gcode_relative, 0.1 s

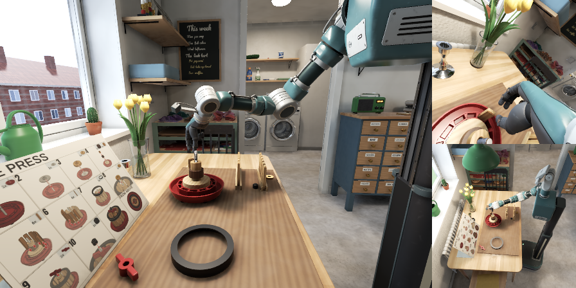R 588 -107 923, 5 -1 -100, 68 -73 4, 20, tips 15 30 124, 24 64 126, 6 64 125, -10 39 65, -22 39 59. Base. Camera 254 612 1136, 31 -92 -24, -95 -31 -1

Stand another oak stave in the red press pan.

G91 G1 X-9.1 Y-3.6 Z0.9 A0.3 B0.6 C4.2 S19.9
M100 (ring) 0.0 0.6 1.3
